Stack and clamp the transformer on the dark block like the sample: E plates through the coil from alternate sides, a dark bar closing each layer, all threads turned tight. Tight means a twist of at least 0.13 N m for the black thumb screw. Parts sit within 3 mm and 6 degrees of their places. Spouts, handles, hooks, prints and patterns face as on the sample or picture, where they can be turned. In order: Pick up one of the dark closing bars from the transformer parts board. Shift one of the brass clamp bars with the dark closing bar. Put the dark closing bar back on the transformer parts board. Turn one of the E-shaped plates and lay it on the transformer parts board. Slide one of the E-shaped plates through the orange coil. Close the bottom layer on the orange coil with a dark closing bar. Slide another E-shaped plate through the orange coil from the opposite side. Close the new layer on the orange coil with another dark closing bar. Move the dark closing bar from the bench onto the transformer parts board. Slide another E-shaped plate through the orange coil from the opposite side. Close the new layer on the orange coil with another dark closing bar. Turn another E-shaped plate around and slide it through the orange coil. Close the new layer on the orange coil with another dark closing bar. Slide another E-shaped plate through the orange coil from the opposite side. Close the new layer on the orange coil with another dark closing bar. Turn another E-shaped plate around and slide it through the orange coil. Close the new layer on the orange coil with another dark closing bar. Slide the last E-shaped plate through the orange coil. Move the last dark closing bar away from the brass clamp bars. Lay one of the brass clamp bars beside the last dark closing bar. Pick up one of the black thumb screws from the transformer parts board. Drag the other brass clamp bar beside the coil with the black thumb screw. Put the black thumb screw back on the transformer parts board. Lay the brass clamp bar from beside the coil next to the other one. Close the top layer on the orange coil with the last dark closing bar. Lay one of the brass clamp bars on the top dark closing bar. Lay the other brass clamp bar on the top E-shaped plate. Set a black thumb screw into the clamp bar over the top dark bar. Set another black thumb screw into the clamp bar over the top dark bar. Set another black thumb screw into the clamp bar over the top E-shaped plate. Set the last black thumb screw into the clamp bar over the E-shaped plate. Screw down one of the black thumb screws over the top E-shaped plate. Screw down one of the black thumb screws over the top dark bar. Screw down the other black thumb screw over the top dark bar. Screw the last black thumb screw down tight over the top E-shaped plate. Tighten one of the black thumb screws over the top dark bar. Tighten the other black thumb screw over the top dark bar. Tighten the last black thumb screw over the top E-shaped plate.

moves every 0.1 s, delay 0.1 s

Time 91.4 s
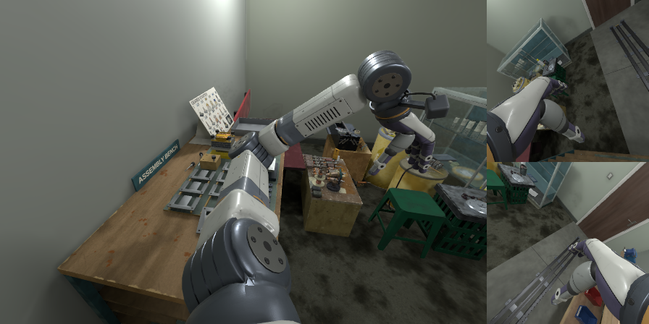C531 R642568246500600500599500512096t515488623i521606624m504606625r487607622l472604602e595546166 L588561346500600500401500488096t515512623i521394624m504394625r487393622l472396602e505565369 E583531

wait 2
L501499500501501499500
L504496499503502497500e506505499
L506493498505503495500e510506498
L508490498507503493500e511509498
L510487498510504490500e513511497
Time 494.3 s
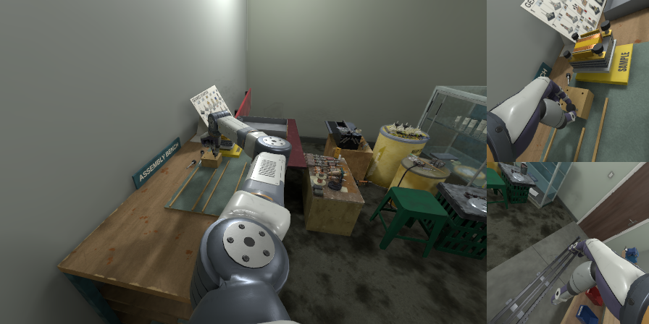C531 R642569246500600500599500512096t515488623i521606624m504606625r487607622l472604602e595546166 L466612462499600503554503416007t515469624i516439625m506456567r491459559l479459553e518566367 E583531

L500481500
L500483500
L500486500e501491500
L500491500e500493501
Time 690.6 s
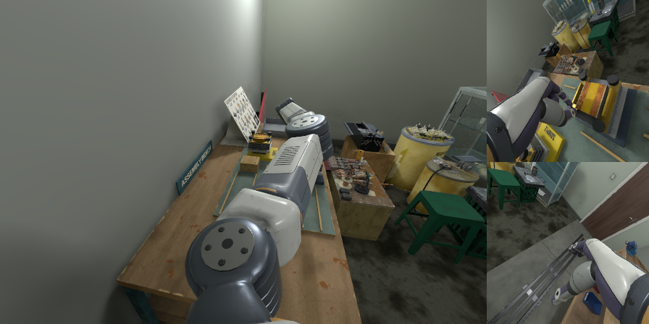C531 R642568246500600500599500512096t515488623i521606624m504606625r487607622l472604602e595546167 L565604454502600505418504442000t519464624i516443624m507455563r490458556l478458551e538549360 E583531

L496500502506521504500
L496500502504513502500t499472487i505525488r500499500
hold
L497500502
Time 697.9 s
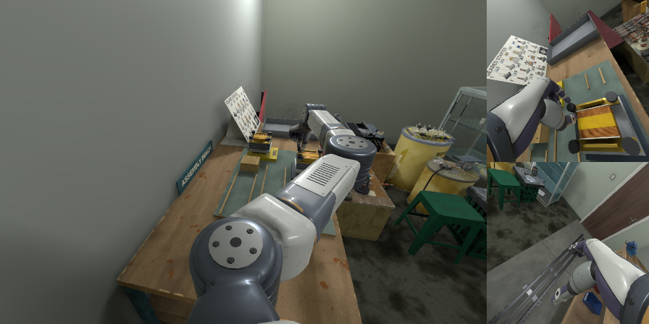C531 R642568246500600500599500512096t515488623i521606624m504606625r487607622l472604602e595546166 L565603454500600504506504400013t515474625i515434626m507457574r490459566l479461560e557556346 E583531

L500501500500502500500t500493499i500502499
Lt500493499
L500501500500503500500
L500500500500506500500t501497499i501506499
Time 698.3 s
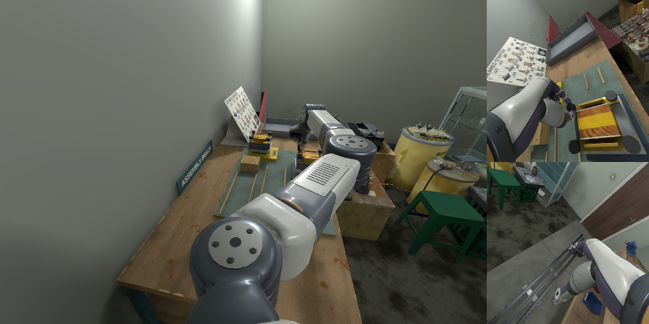C531 R642568246500600500599500512096t515488623i521606624m504606625r487607622l472604602e595546166 L565603454500600504504504400006t514468624i515436625m507457574r490459566l479461560e557556346 E583531

L500500500500510500500t502486495i503517495m500500498r500500498l500500498e498490502
L500500500500518500500t503475490i505528489m500500497r500500497l501500497
L500500500500526500500t503472487i506530486m500500497
L500500500500531500500t502472488m500500497r500500497l501499497
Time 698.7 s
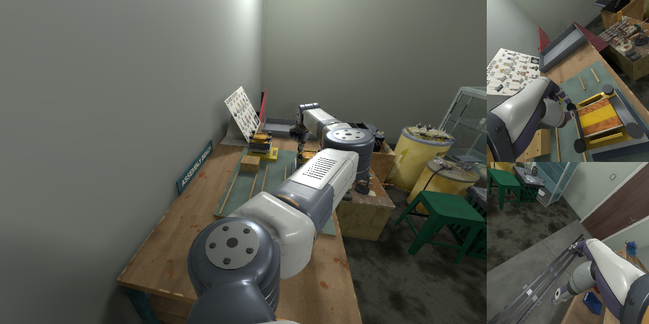C531 R642568246500600500599500512096t515488623i521606624m504606625r487607622l472604602e595546166 L564603454500600504484504401004t517466624i516438625m507457572r490459563l479461558e556552347 E583531

L501500500500532500500i506530486m500500497r500500497
L501500500500532500500t498473488m500500497l500500498
L501500500500529499500m500500497r500500497l500500498e472493520
L501500499500519499500
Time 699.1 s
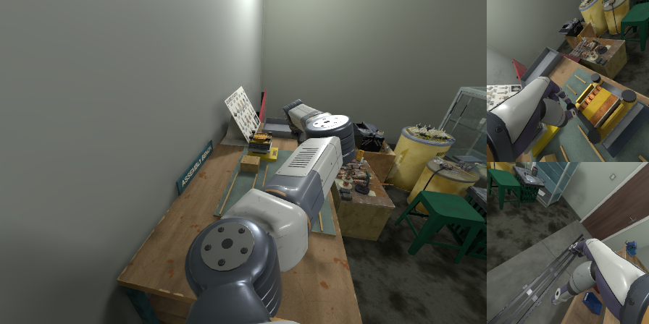C531 R642568246500600500599500512096t515488623i521606624m504606625r487607622l472604602e595546166 L564603454502600503443503418003t521465624i515438625m507456569r490459560l479460555e548547353 E583531

Lt494474488m500500497r500499497l500499498
L502500499500502500500
Lt493474488m500500497l500499498
Lt492474488i506530486r499499498
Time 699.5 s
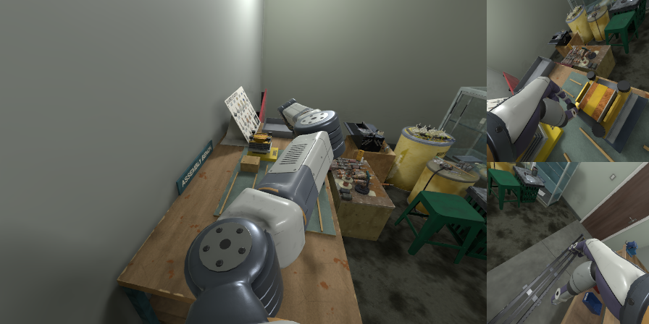C531 R642568246500600500599500512096t515488623i521606624m504606625r487607622l472604602e595546166 L564604455503600503434504425003t522465623i515438625m507456565r491459558l479459553e543546356 E583531

L502500499500502500500
L502500499500509500500t491474488m499499499r499499499l500499499
L502500499500517501500
L499500500502521503500
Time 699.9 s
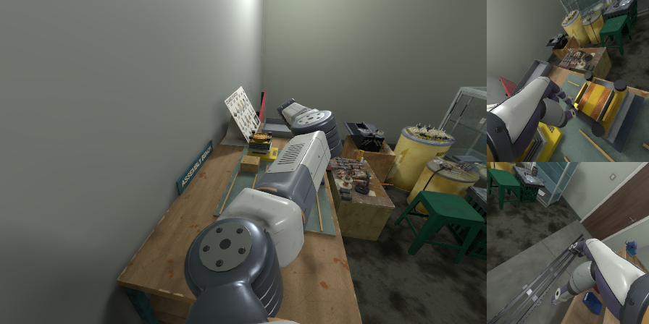C531 R642568246500600500599500512096t515488623i521606624m504606625r487607622l472604602e595546167 L565603454503600503428504431002t519465624i516440625m507456563r490458556l478458551e541546357 E583531

L497500502504520503500
L496500503504512502500t496472487i504522489r500499500
L496500503502504501500t496473488
hold
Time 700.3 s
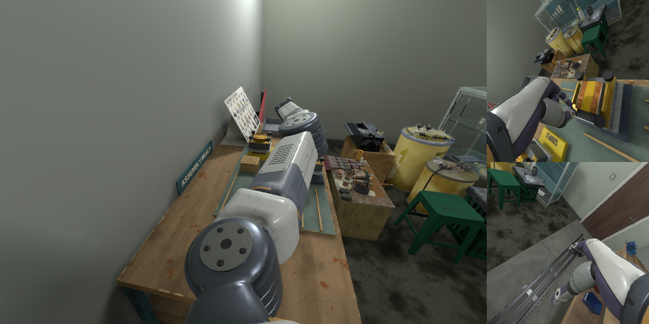C531 R642568246500600500599500512096t515488623i521606624m504606625r487607622l472604602e595546167 L566603453501600506414504449000t517465624i517444624m506456563r490457556l478458551e535549361 E583531

Lt496472487i502518491
Lt497478491i501512494
Lt499493498i500503499
Lt500501500i499498500
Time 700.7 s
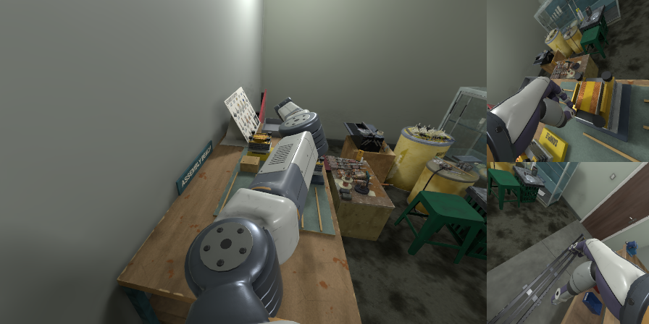C531 R642568246500600500599500512096t515488623i521606624m504606625r487607622l472604602e595546167 L566603453501600506414504450000t516465624i518449622m506456563r490457556l478458551e535549361 E583531

L495501506501498501500t501503500i500495501
Lt500504500i500494501
L495501504500497501500t498507500i498487502m500501505r500502503l500502504
L495502503500493501500t497507500i498484503m500500506r500503504l500501503
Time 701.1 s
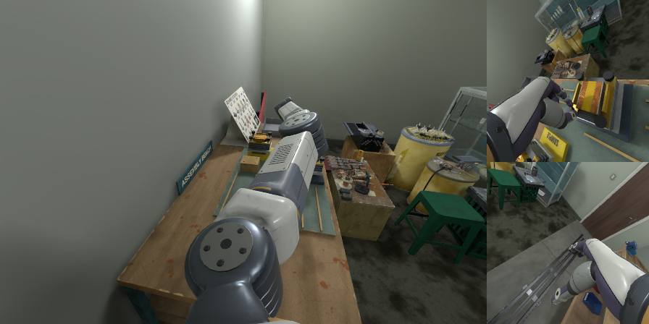C531 R642568246500600500599500512096t515488623i521606624m504606625r487607622l472604602e595546167 L566603454501600507414504449005t518470624i519444623m506456563r490457556l478458551e535549361 E583531

L497503502499478500500t498505500i497485502m500500506r500502506l501502506
L500501501499462499500t499501500i497492501m500500506l500500503e541491473
L501499499499453498500i498501500m500501505l500500503
L500498499499451498500m500500502r500500502l500500502
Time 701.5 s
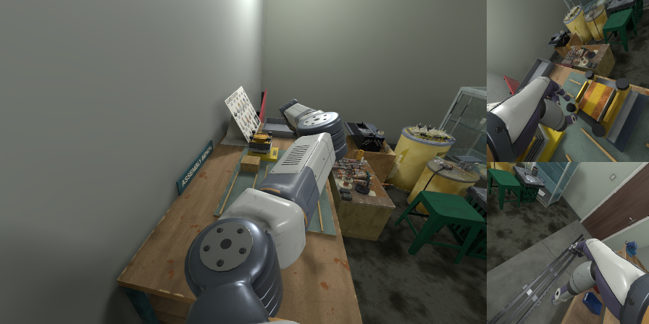C531 R642568246500600500599500512096t515488623i521606624m504606625r487607622l472604602e595546166 L565604454500600505439504421018t515475624i515428625m506456571r490460562l478460556e544547355 E583531

L499499500499454499500m500500502r500500502
L499501502499457499500r500500502
L500501502500467499500r500500502l501500501
Re500500499 L500500500501483500500i500501500r500500502e503508498
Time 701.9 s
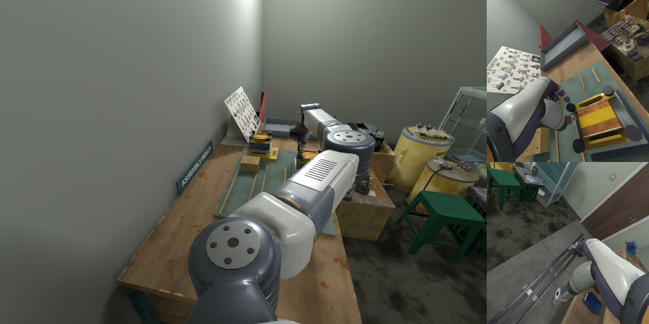C531 R642568246500600500599500512096t515488623i521606624m504606625r487607622l472604602e595546166 L564604454500600503498503400016t515475624i515431625m506457574r490460564l478460558e556553347 E583531

hold
Ll500501501
hold
Lt500496500i500505500
L500501501499501500500t500496500
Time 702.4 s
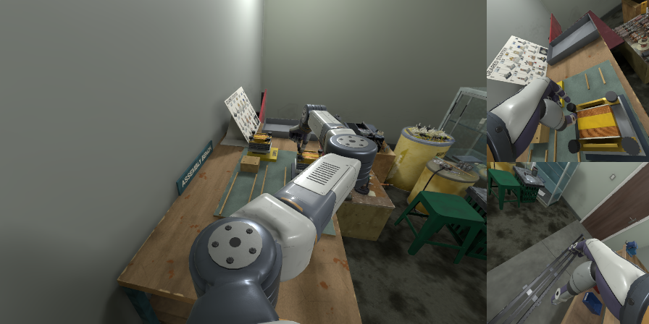C531 R642568246500600500599500512096t515488623i521606624m504606625r487607622l472604602e595546166 L565603454500600504507504400015t515474624i515431625m506457574r490460566l478461560e557555346 E583531

Li500505500
L500501500500501500500t500496500i500505500
L500500500500502500500i500501500
L501500500500502500500t500497500
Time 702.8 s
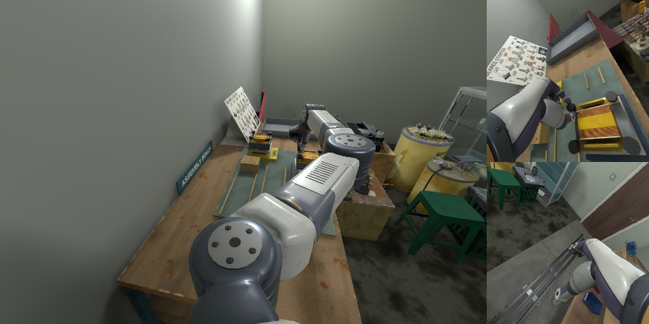C531 R642568246500600500599500512096t515488623i521606624m504606625r487607622l472604602e595546166 L565604454500600503506503400009t515470624i515436626m506457574r490460566l478461560e557555346 E583531

L500500500500504500500t500496500
L500500500500507500500t500495499i501508498
L500500500500514500500t502484495i503520494m500500497r500500497l501499498
L500500500500523500500t503474489i505530487
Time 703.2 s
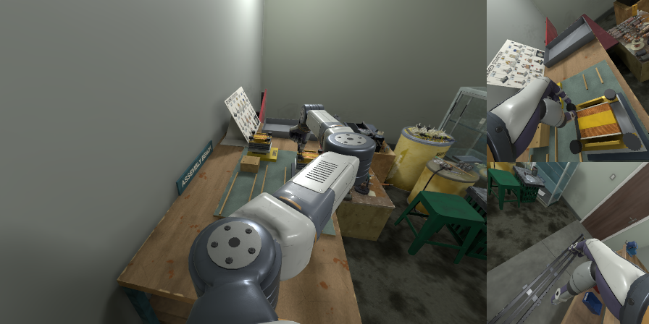C531 R642568246500600500599500512096t515488623i521606624m504606625r487607622l472604602e595546166 L565604454500600503499503400006t515468624i515436626m506457574r490460566l478461560e556554347 E583531

L500500500500529500500t503472487i506531485m500500497r500500497l501499497
L500500499500531499500t502471487i506532485m500500497r500500497
L500500499500531500500t500472488m500500497r500500497l500500498e477484516
L500499500500532500500m500500497r500500497l500500498
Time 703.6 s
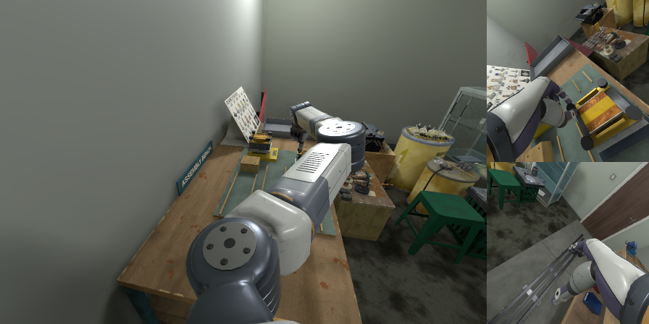C531 R642568246500600500599500512096t515488623i521606624m504606625r487607622l472604602e595546166 L565604454501600503463503407003t519466624i516438625m506456571r490460563l479460557e552549350 E583531

L501499499500525500500t496473488m500500497r500500497l500500498
L501499499500513499500
Lt492473488m500500497r500499497l500499498
L502499498500501500500
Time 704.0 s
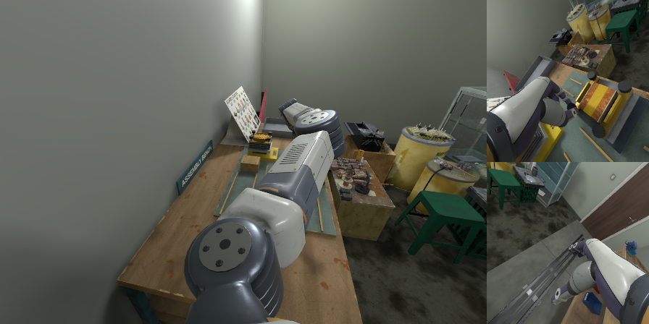C531 R642568246500600500599500512096t515488623i521606624m504606625r487607622l472604602e595546166 L564604454502600503435504424003t523465624i515439625m506456567r490460559l479460554e543546356 E583531

Lm500500497r500499498l500499498
Lt495486495i503517494m500500499r500500499l501500500
Lt501500500i500501500m500500502r500501501l500501501
Lt500502500i500498500m500500502
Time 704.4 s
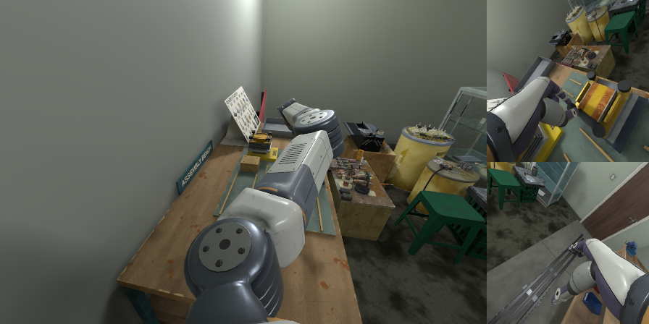C531 R642568246500600500599500512096t515488623i521606624m504606625r487607622l472604602e595546166 L564603454503600503434504425003t523465624i515438626m506456564r490459557l478459552e543546356 E583531

Lt500504500i500496500
Lt498507500i500495499m500500502r500500502l500500502
Lt495507501m500499504
Lt494504500i500498500r500499504
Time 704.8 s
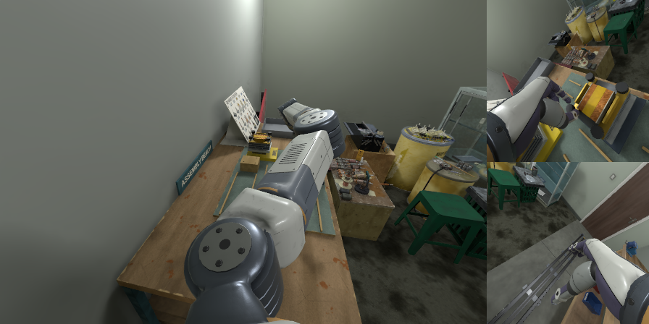C531 R642568246500600500599500512096t515488623i521606624m504606625r487607622l472604602e595546166 L565603454503600503434504425011t522471624i515433625m507456567r490460559l478460554e543546356 E583531

Lt495502500m500499504r500500504l500500502
Lt497501500r500500504
Lr500501503
Lt499500500m500500502r500500502l501500502
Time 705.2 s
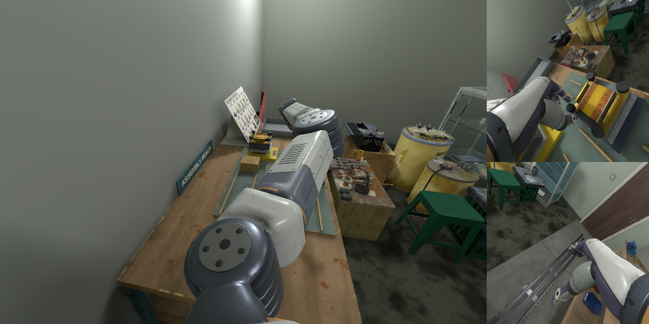C531 R642568246500600500599500512096t515488623i521606624m504606625r487607622l472604602e595546166 L565603454503600503434504425016t516474624i515432625m507455571r490460564l478460557e543546356 E583531

Lt499500500r500500502l501501503
hold
Lm500501501
hold
L501494500500498500500m500501501
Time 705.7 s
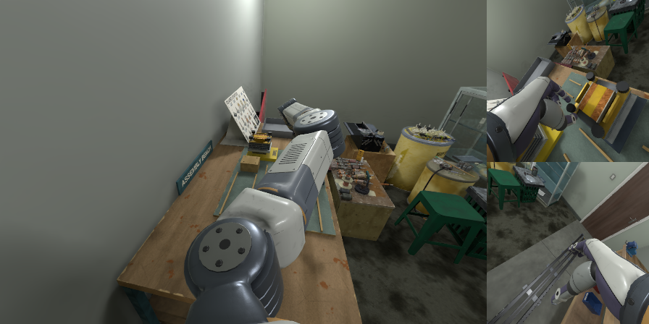C531 R642568246500600500599500512096t515488623i521606624m504606625r487607622l472604602e595546166 L565603454503600503434504425015t515474624i515432625m507456573r490460566l479461559e543546356 E583531

L502489500499495499500
L505488499498488498500
L507492498498481497500
L511496497498475496500
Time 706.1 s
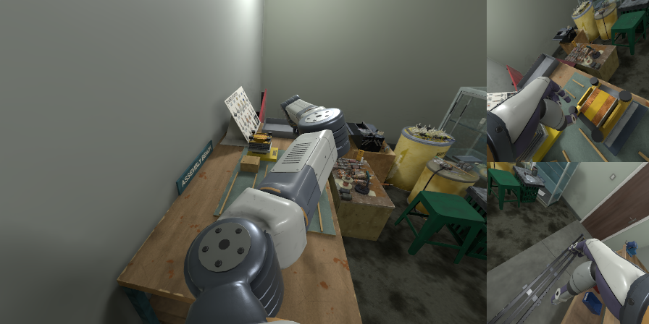C531 R642568246500600500599500512096t515488623i521606624m504606625r487607622l472604602e595546166 L566599454504600501444504417015t515474624i515432625m507457574r490460566l479461559e545544355 E583531

L514499497498471495500
L516500496498469494500
L516500496498467493500e521510482
L516499496499466493500
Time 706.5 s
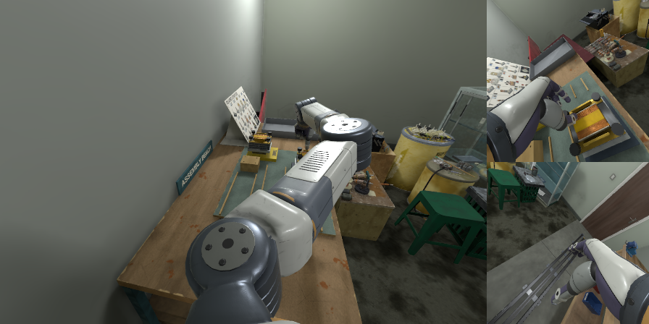C531 R642568246500600500599500512096t515488623i521606624m504606625r487607622l472604602e595546166 L572599453512599502482504402015t515474624i515432625m507457574r490460566l479461559e554547348 E583531

L517499495500466493500
L518500495501466493500
L517501495502468493500
L515501496503470494500
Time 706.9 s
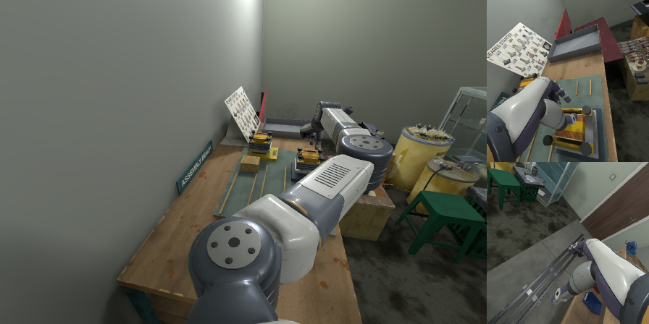C531 R642568246500600500599500512096t515488623i521606624m504606625r487607622l472604602e595546166 L579598451519598510531504405015t515474624i515432625m507457574r490460566l479461560e561554342 E583531

L513500496503473495500
L511500497503477495500
L509501497502482496500
L507503498501488498500
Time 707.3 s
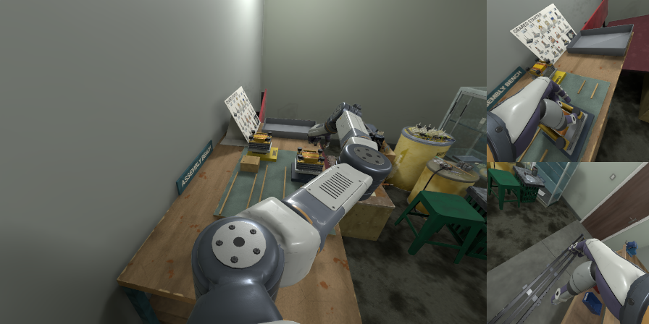C531 R642568246500600500599500512096t515488623i521606624m504606625r487607622l472604602e595546166 L585599450520596522563504422015t515474624i515432625m507457574r490460566l479461560e562560341 E583531

L504504499501493499500
L502503500
L501501500
hold
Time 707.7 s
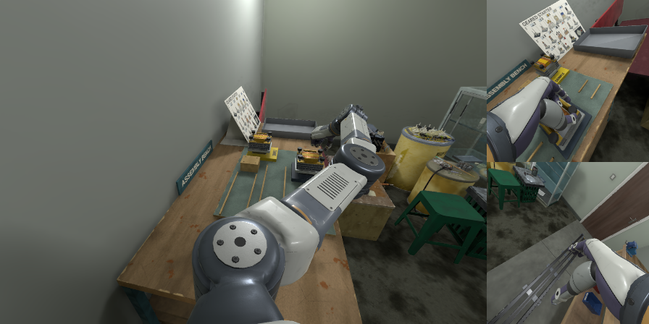C531 R642568246500600500599500512096t515488623i521606624m504606625r487607622l472604602e595546166 L586600449519595524570504428015t515474624i515432625m507457574r490460566l479461560e560561343 E583531

hold
L500505500499500499500
L500510500
L500510500
L500507500
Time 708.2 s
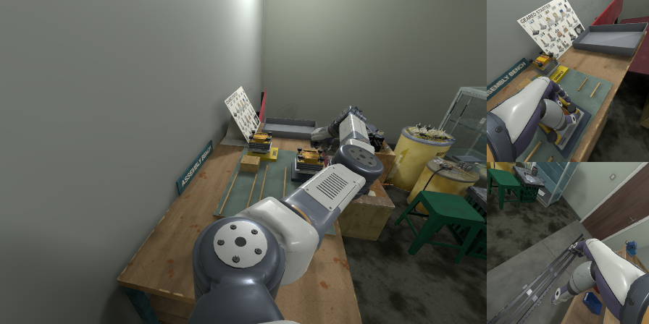C531 R642568246500600500599500512096t515488623i521606624m504606625r487607622l472604602e595546166 L586602449520595523570503428015t515474624i515432625m507457574r490460566l479461560e559562344 E583531

L500503500
hold
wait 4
L499499501
hold
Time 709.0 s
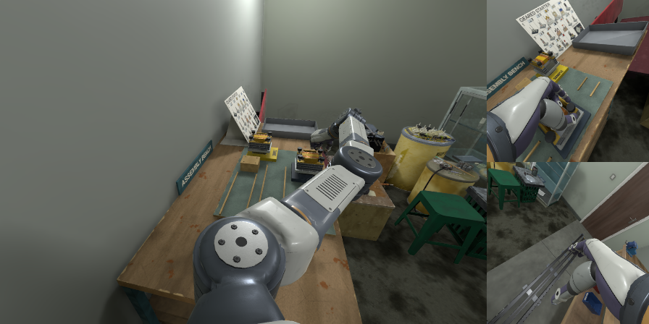C531 R642568246500600500599500512096t515488623i521606624m504606625r487607622l472604602e595546166 L586604449520595523570503428015t515474624i515432625m507457574r490460566l479461560e559563344 E583531

L500500500
hold
hold
Lt500495500i500505500
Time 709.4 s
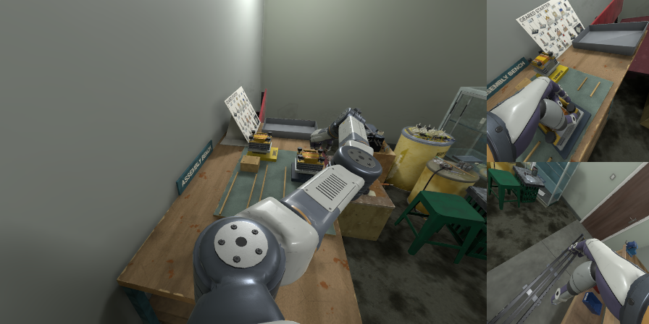C531 R642568246500600500599500512096t515488623i521606624m504606625r487607622l472604602e595546166 L586603449520595523570503428015t515474624i515432625m507457574r490460566l479461560e559563344 E583531

hold
L500500500500501501500t500495500i500505500
L500500500499501501500t499496500i500506500
L500500500499502501500t500496500i500501500
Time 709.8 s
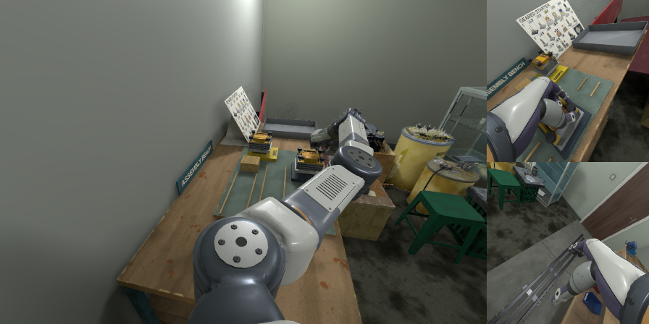C531 R642568246500600500599500512096t515488623i521606624m504606625r487607622l472604602e595546166 L586603449520595523569503428008t515469624i515436626m507457574r490460566l479461560e559563344 E583531

L500500501499503501500t500498500
L501500501498506503500t501489497i502512496m500500499r500500499l500500499
L500500501496510505500t502479492i504524491m500500497r500500497l500500497
L501500502494522509500t503470486i506532485l501500497e497491504
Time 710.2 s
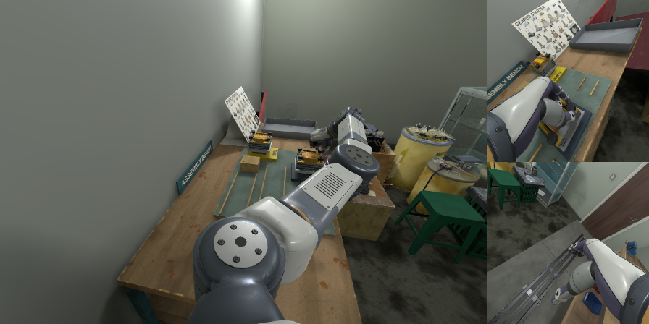C531 R642568246500600500599500512096t515488623i521606624m504606625r487607622l472604602e595546166 L586603450518596520564504423005t515468625i515438626m507457574r490460566l479461559e558562345 E583531

L502499502493533512500t503471487m500500497r500500497
L502499502494539514500m500500497r500500497l501499498
L503499501496540515500t499471487m500500497r500500497l500500498
L504499501498540510500t496471487m500500497r500500497l500500498
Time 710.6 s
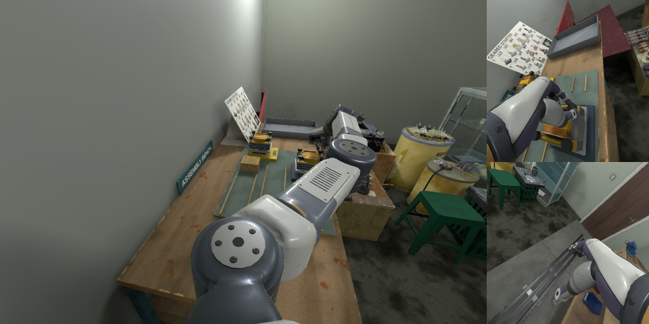C531 R642568246500600500599500512096t515488623i521606624m504606625r487607622l472604602e595546166 L586604450505600505523504403004t522467624i515440625m507456570r490460562l479460556e557559346 E583531

L504500500499540504500t493471488m500500497r500500497l500500498e501484498
L503500499500541501500e496477503
L501500499500538500500t492472487i506531485m500500497r500499497l500499498
L502499499500525499500
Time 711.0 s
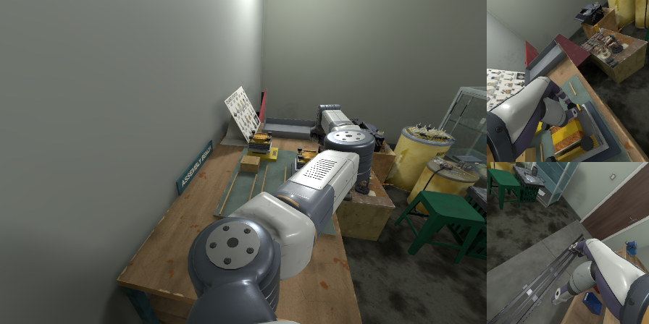C531 R642568246500600500599500512096t515488623i521606624m504606625r487607622l472604602e595546166 L586604450500600503467503406002t525465624i515439625m507456566r491460559l479460553e556553347 E583531

Lt488474488m500500497l500499498
Lt487474488m500499498r499499499
hold
Lt494480492i505524490l500499500
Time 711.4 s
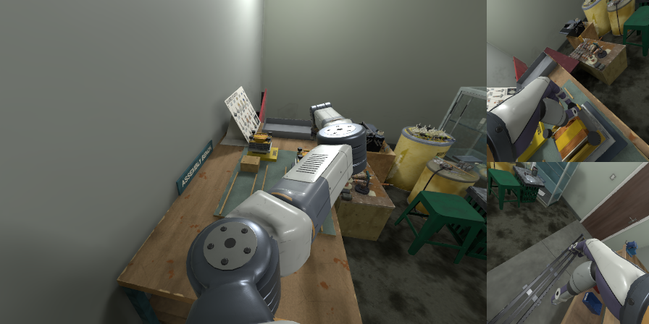C531 R642568246500600500599500512096t515488623i521606624m504606625r487607622l472604602e595546166 L586604450501600503454503412002t525465624i515439625m507456563r490459557l478459551e554550349 E583531

Lt496493498i502509498r501500500l500500501
Lt500501500i500499500m500501501
Lt500503500i500497500l500501500
Lt500505500i500496500
Lt495508500i500494499m500502503r499501504l500500502
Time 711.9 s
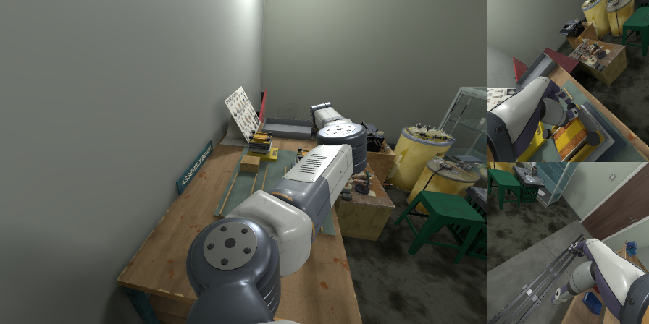C531 R642568246500600500599500512096t515488623i521606624m504606625r487607622l472604602e595546166 L586603450502600503453503412005t526466624i515436626m507456564r491459557l478459552e553550349 E583531

Lt492506501i500496500m499500507l501502503
Lt492504501i500498500m499500508r499499505l501501505
Lt494501500r500500505
Li500501500m500499503l500500503
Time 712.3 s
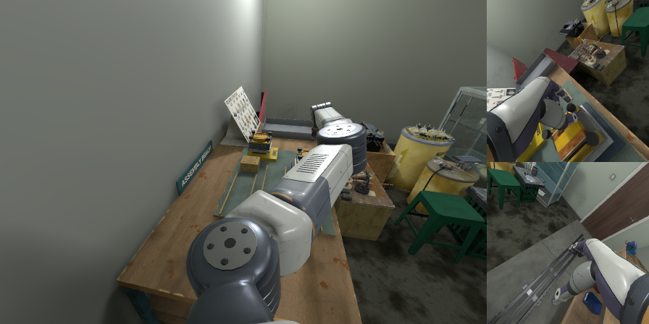C531 R642568246500600500599500512096t515488623i521606624m504606625r487607622l472604602e595546166 L586603450502600503453503412014t519474624i515431626m506457570r490460561l479461555e553550349 E583531

Lt498500500m500500502r500501503
Lm500500502r500500502l500500502
hold
L500501500500497499500
L499501500501483496500
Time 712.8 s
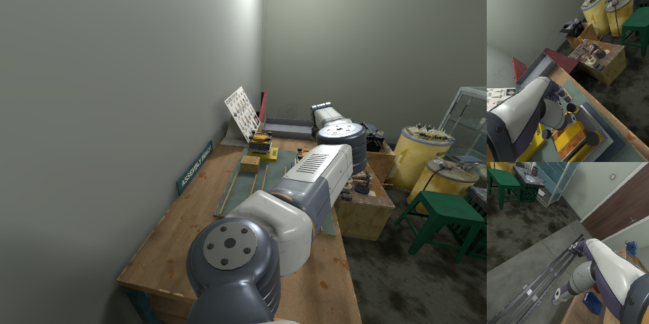C531 R642568246500600500599500512096t515488623i521606624m504606625r487607622l472604602e595546166 L586603450502600503453503412015t516474624i515432626m506457574r490460566l478461559e553550349 E583531

L499500499501467492500l500500501
L500501498502458489500
L499501499502457489500
L499501499502457489500
